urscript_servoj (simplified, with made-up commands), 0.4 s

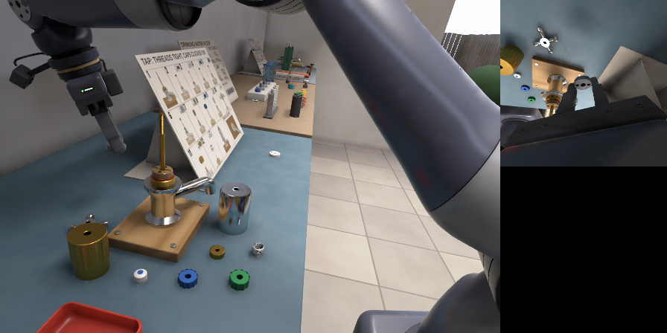R joints 30 58 37 -15 97 -53, 537 -338 990, -31 -12 -94, 39 -92 -1, 30. Torso joints 488. Camera 353 172 1194, -10 -90 -42, -99 6 11
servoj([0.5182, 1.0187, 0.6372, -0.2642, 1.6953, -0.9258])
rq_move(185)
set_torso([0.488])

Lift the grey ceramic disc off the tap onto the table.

servoj([0.4858, 1.1460, 0.7011, -0.3625, 1.5440, -0.9516])
rq_move(254)
